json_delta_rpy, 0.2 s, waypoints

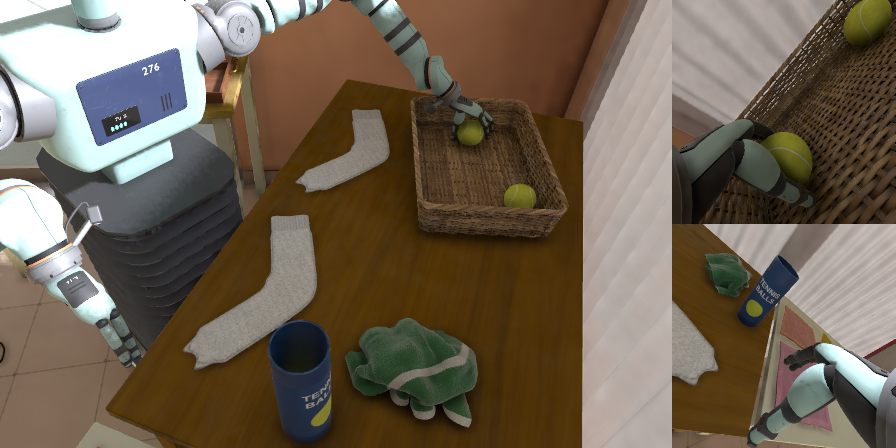R 411 -251 936, 0 0 -100, 100 0 0, 81, tips 13 -10 103, 18 89 104, 3 90 105. L 416 691 812, 14 10 -99, -80 -57 -17, 72, tips 13 0 106, 18 -84 106, 3 -85 105. Base. Camera 889 -298 1514, -49 51 -70, 72 70 0

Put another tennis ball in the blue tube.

{"right": {"position": {"x": 0.3, "y": -1.2, "z": -0.6}, "rotation": {"roll": 0.3, "pitch": -0.1, "yaw": 0.0}}, "left": {"position": {"x": 0.2, "y": -0.3, "z": 0.5}, "rotation": {"roll": 0.0, "pitch": -0.1, "yaw": 0.0}, "grip": 0.94, "thumb": {"thumb_x": -0.1, "thumb_y": 3.9, "thumb_z": -0.9}, "index": {"index_x": 0.0, "index_y": 1.9, "index_z": -0.9}, "middle": {"middle_x": 0.0, "middle_y": 2.7, "middle_z": 0.0}}, "base": {"forward": 0.1, "left": 0.2, "turn_left": -0.1}}
